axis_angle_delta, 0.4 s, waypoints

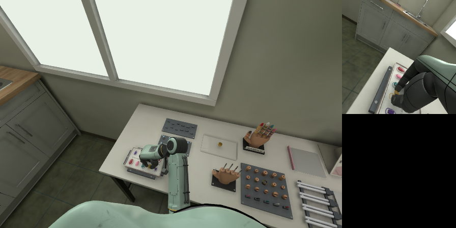R 266 359 58, -12 1 -99, -32 94 5, 1, tips 19 42 149, 21 70 150, 8 53 85, -13 49 76. Base. Head 41 49. Camera 89 52 847, 50 44 -75, 66 -75 0

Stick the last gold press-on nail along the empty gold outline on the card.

position: -0.1 0.2 -0.8; gripper: 0.0; thumb: 0.0 0.3 -0.1; index: 0.0 -0.2 -0.1; middle: 0.0 0.0 0.1; ring: 0.0 0.0 0.0
base: 0.0 0.0 0.0
head: -0.1 0.0
